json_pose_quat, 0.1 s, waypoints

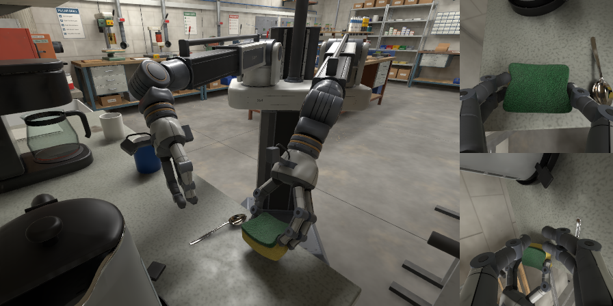R 798 -320 121, 59 40 -70, -59 -38 -72, 14, tips 0 -16 145, 12 15 147, -12 15 146. L 806 -171 62, 53 -38 -76, -77 -59 -24, 73, tips 0 47 145, 12 -42 147, -12 -44 147. Camera 1141 -223 377, -89 -6 -44, -7 100 0
{"right": {"position": [0.798, -0.320, 0.121], "rotation": [0.345, -0.810, 0.439, -0.178], "gripper": 0.014, "thumb": [0.000, -0.016, 0.145], "index": [0.012, 0.015, 0.147], "middle": [-0.012, 0.015, 0.146]}, "left": {"position": [0.806, -0.171, 0.062], "rotation": [0.045, 0.823, -0.449, 0.346], "gripper": 0.073, "thumb": [0.000, 0.047, 0.145], "index": [0.012, -0.042, 0.147], "middle": [-0.012, -0.044, 0.147]}}

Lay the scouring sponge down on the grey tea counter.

{"right": {"rotation": [0.346, -0.810, 0.438, -0.180], "gripper": 0.015, "thumb": [0.000, -0.016, 0.146], "index": [0.012, 0.016, 0.147]}, "left": {"position": [0.813, -0.167, 0.049], "rotation": [0.088, 0.862, -0.347, 0.359], "gripper": 0.058, "thumb": [0.000, 0.043, 0.145], "index": [0.012, -0.040, 0.147], "middle": [-0.012, -0.039, 0.147]}}
